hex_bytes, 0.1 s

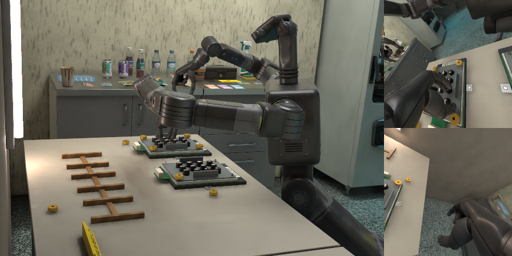R -14 383 2096, 0 100 0, -99 0 15, 35, tips 15 12 125, 15 81 125, 6 44 74, -10 40 66, -22 40 59. L -64 494 1756, 0 100 0, -62 0 -79, 34, tips 15 -22 124, 24 -71 125, 6 -72 125, -10 -40 66, -21 -39 59. Base. Camera 568, 2 25 97, 100 -6 0

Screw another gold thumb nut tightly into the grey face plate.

8047FC800800800800A1D8008008008008008008008008008008008008008008007AD7FE8027FF804756A52800800800800800800800800800800800800800800800800800800
